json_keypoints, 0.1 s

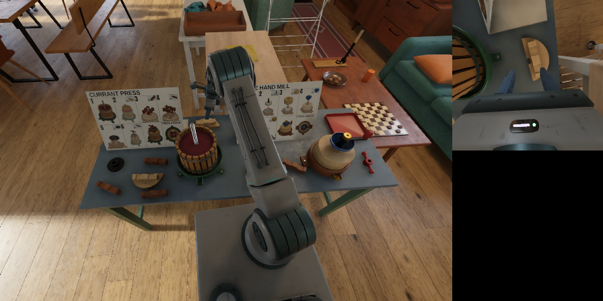R 685 134 131, 4 22 -97, 98 -18 0, 52. Base. Head -8 57. Camera -7 140 819, 54 -8 -84, -15 -99 0
{"arm": {"points": [680.6, 107.3, 247.5, 649.7, 140.7, 130.8, 720.6, 127.5, 130.5]}, "base": [0.0, 0.0, 0.000], "head": [-0.147, 0.989]}

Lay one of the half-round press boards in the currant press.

{"arm": {"points": [705.3, 100.0, 212.9, 671.4, 127.3, 95.4, 743.4, 122.9, 95.7]}, "base": [0.1, 0.0, 0.000]}
